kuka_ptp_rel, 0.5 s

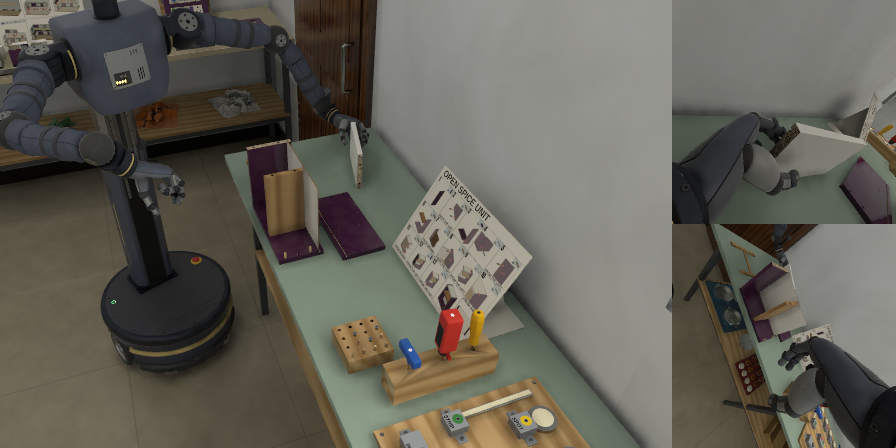R joints 86 36 -74 59 114 -75 -86, 674 -198 1196, 34 6 -94, -17 99 0, 45, tips 15 17 125, 24 77 126, 6 77 125, -10 40 66, -21 39 60. L joints 41 72 -119 52 87 59 103, 439 642 935, 76 -56 -34, -59 -81 0, 45, tips 15 -17 124, 24 -77 125, 6 -77 126, -10 -40 66, -21 -39 60. Torso joints 847. Base. Camera 1828 -670 2086, -58 52 -63, 66 75 1

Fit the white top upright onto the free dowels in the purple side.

R: PTP_REL {A1 0.00, A2 -0.02, A3 0.00, A4 -0.05, A5 0.00, A6 -0.01, A7 -0.03}
R: GRIP(44.9)
L: GRIP(27.7)
L: SET_thumb({thumb_x 0.1, thumb_y -8.4, thumb_z 0.8})
L: SET_index({index_x 0.1, index_y 9.9, index_z -0.3})
L: SET_middle({middle_x 0.0, middle_y 11.1, middle_z -0.2})
